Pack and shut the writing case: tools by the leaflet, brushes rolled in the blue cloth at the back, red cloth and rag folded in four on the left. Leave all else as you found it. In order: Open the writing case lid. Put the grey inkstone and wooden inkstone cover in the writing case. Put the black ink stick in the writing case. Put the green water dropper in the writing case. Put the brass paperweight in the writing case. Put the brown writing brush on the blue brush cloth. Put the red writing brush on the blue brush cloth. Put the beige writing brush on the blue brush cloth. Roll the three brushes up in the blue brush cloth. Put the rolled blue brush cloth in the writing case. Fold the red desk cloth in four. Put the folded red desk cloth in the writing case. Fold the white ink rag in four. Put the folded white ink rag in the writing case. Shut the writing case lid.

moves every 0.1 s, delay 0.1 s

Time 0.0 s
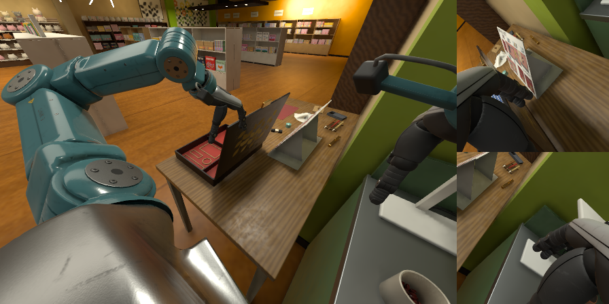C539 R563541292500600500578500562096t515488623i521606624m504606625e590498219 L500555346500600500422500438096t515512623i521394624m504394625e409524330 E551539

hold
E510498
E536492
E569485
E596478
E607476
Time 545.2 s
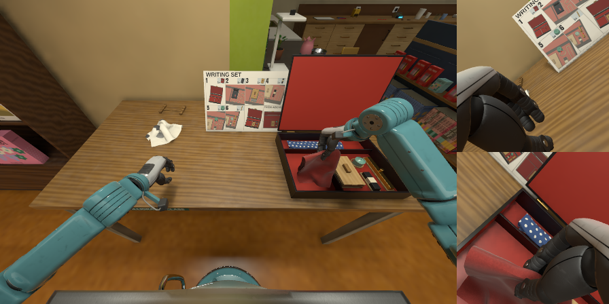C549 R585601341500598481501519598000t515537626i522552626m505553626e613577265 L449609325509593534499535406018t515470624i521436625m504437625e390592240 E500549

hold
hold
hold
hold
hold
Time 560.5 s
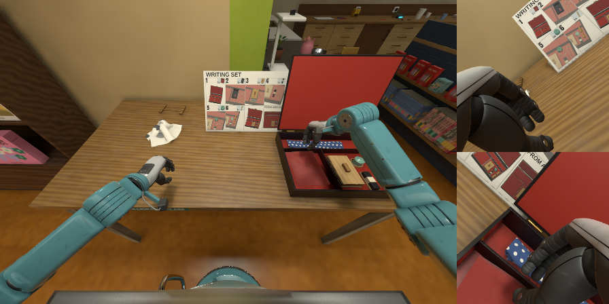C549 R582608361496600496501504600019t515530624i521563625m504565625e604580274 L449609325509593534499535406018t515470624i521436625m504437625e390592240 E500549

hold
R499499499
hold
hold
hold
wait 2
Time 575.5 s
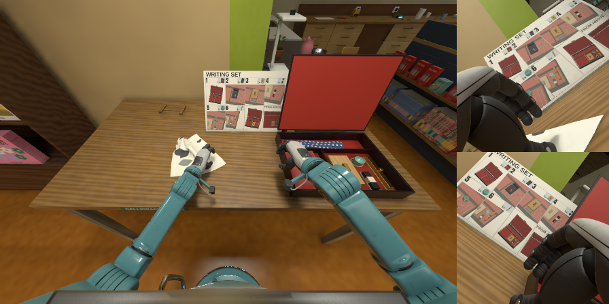C549 R547604339483589542501457590034t515522624i521571625m504572625e599599244 L481631361524575562489566425034t515478624i521428626m504428625e435609248 E500549

R487505507503500500500 L499493500
R482507510505500500500 L496489499
R478508511506500500500 L492487497t500498500
R474509512507500500500 L487490495500501499500t500495500
R472510512507499500500 L483495494t500495500
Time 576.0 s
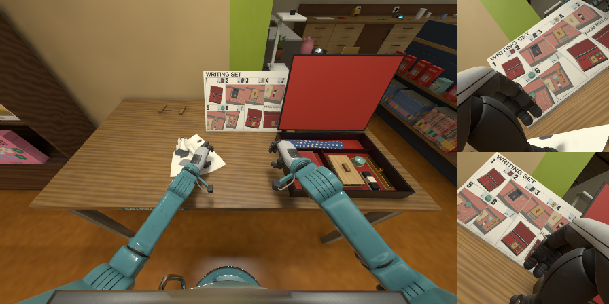C549 R540606343483586548501452588034t515522624i521571625m504572625e591603245 L479626360524575562489565425040t515484625i521428626m504428625e431609248 E500549

R471511513506498500500 L480498494
R472511513505497500500 L480499494t500498500
R472511513504496500500 L480499494500500499500
R472510513504496500500e484502510 L480500494
R471511512504496501500 L480500495
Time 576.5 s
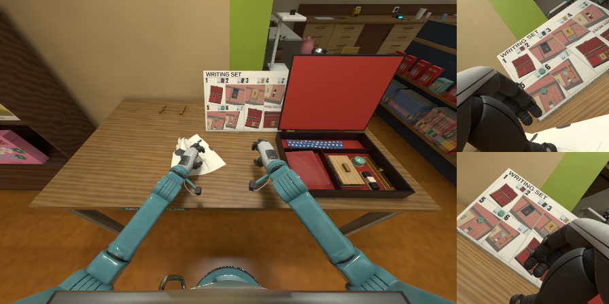C549 R525611350481581555498443582034t515522624i521571625m504572625e578607248 L469625357525575562489565425035t515479625i521428626m504428625e421607245 E500549

R471511512504496501500 L479500495500500499500
R472511511504496500500e486499512 L479500496
R472511511504496500500e487498514 L479500496
R472510511503497500500e481499511 L479500497
R470509510501498501500e475500509 L479501497
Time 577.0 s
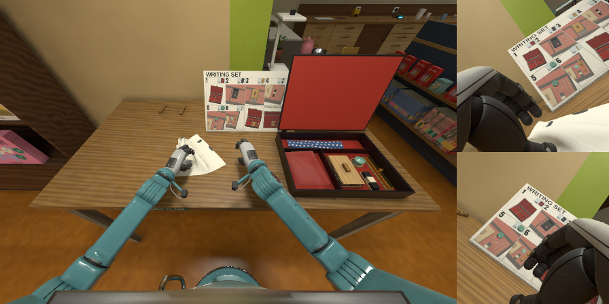C549 R510617356477577560492437578034t515522624i521571625m504572625e569607254 L458625355526574562490566425035t515478625i521428626m504428625e411605242 E500549

R469508509501498500500 L479501498
R470508510501498500500 L479502498
R470509510501498500500e474495509 L479502499
R471511509501498501500e479493513 L480504499
R478515509e486493513 L486508499
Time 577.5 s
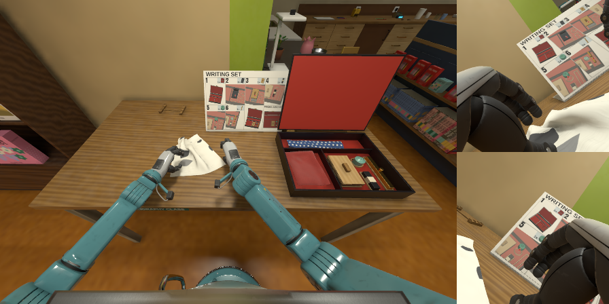C549 R494622362474575560489436576034t515522624i521571625m504572625e555606259 L447625353526574562490566425035t515478625i521428626m504428625e403601240 E500549

R486518508501499500500e491494512 L492511500
R493517505501499500500e496496509 L497512501
R498515502e501497506 L499509501
R500509501 L500506501
hold
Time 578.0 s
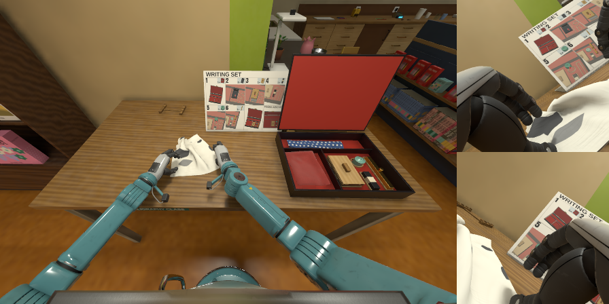C549 R486630365473574561488434575034t515522624i521571625m504572625e551603264 L443630353526574562490566425035t515478625i521428626m504428625e402601239 E500549

Rt500498501
Rt500497501
Lt499502500
Rt500496500
R501502499t500495500 L500501500
R504502495t500495501 L502501497t499503500
R507502491 L504501494
R509502487500501500500t499494501 L506500491
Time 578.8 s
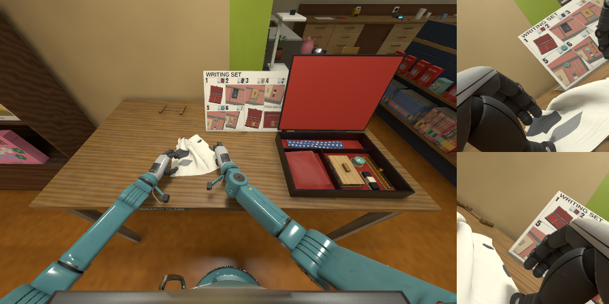C549 R487630365473574561488434574033t516524624i521571625m504572625e552603264 L443631353526574562490566425033t515476624i521428626m504428625e403601239 E500549

R511502484 L507500490500499500500t500504501
R512502482500502499500t498493501 L507501488t500504501
R513502481t498493501 L508500487500499500500
R513502480500502500500t498492501 L508501487
R513502479 L508501487500499500500t500505501
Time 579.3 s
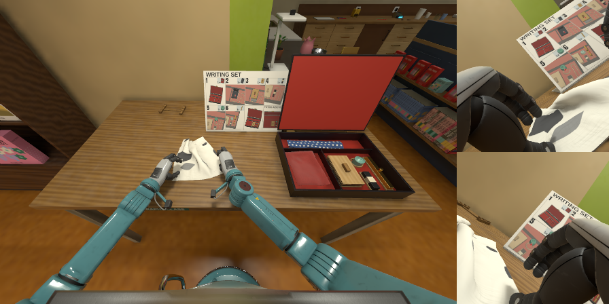C549 R492630357474574562490434574033t516524624i521571625m504572625e557607256 L446631347525574562490566425034t515477624i521428626m504428625e406603233 E500549

R513503479499502500500e515505483 L508501486500498500500
R513503480499502499500t498492500e514504483 L508501486t501505500
R513503480e512504481 L507502486500499500500t501505500
R512503479500502499500e510504479 L507501486500499500500
R511503478500503500500t498492501 L507501486500498500500
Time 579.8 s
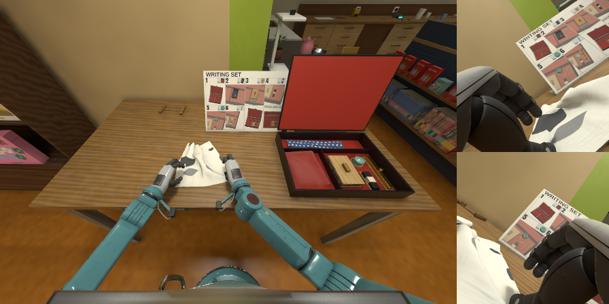C549 R498630346475574562492434575034t515523624i521571625m504572625e564609247 L450631340524574563492566425034t515477624i521428626m504428625e411605225 E500549

R511503478500503500500 L507501486500498500500
R512503479499503499500 L506501486500498500500
R511503479499503499500t498491501 L506501486500498500500t500505501
R510503480 L506502487
R509503482500502500500 L505502488500499500500
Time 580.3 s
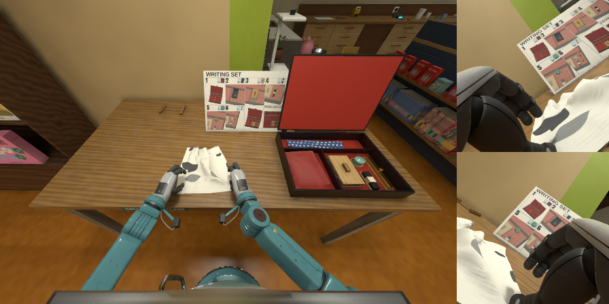C549 R503630335478574564496434575034t515523624i521571625m504572625e568610236 L454630333522574563495566425035t515478624i521428626m504428625e417606217 E500549

R508503485 L504502491
R506503489499502499500 L503501493500499500500
R504503494t498490500
hold
R501503499
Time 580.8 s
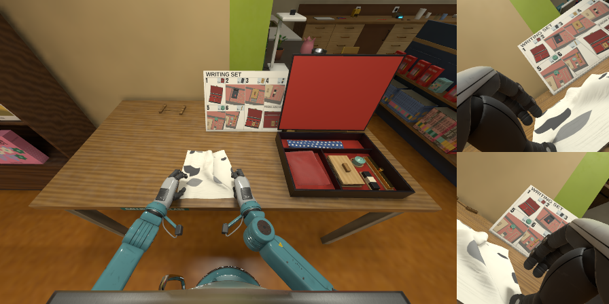C549 R506630329480574564497434575034t515522624i521571625m504572625e570610229 L456630328521574564496566425035t515478624i521428626m504428625e421606212 E500549

Rt498490501
R501503498 L500502500
R502503495 L500502497
R502503491500501500500t499491501e504499494 L501502492499499500500t500506501
R503503486 L501501488
R504503483499502500500 L501502485500498500500
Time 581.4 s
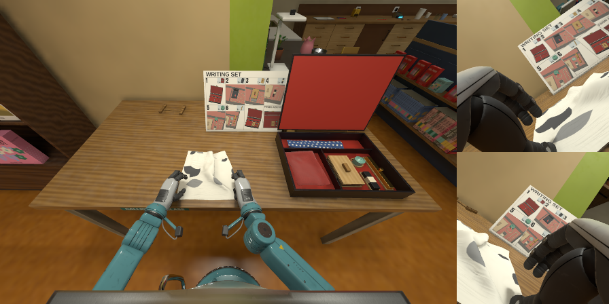C549 R507630327480574565498434575035t515522624i521571625m504572625e570610228 L456630327521574564496566425034t515478624i521428626m504428625e421605210 E500549

R503502481t499491501 L502502484
R503502480499502499500 L502502483500499500500t499506500
R504502481500502499500 L502502483500499500500
R504502482t499492501 L501502483
R503502485500501500500 L501502487500499500500
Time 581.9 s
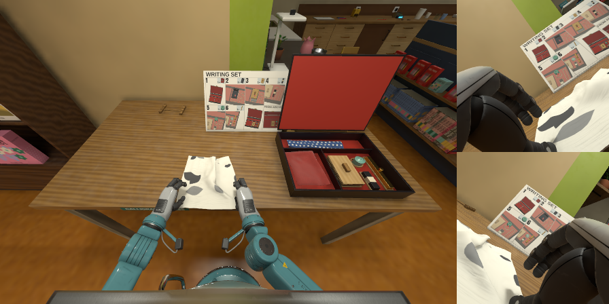C549 R508630318482574565500434575036t515521624i521571625m504572625e571609220 L457630318519574564498566425035t515478624i521428626m504428625e426603201 E500549

R502502489 L501501491t499507500
R501502494499501499500t499493501 L501501496500499500500
hold
L500502500
Rt499494500 Lt500505501
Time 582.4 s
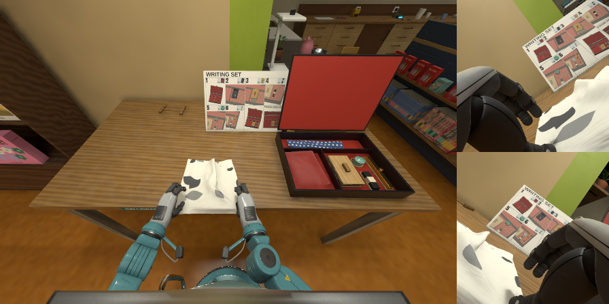C549 R509629314483574565501434575036t515521625i521571625m504572625e572608216 L457630314518574565499566425036t515479624i521428626m504428625e429601196 E500549

hold
R501502500500500500500
R501498499501500500500 L500498499t500505501
R502494497502500500500t499495500 L500493497502500500500
R502493490504500500500 L500492491505500500500
R502495483506500500500t501502500 L500494484507500500500t500498500
R501498478506500500500t501505499 L500498479506500500500t500496500
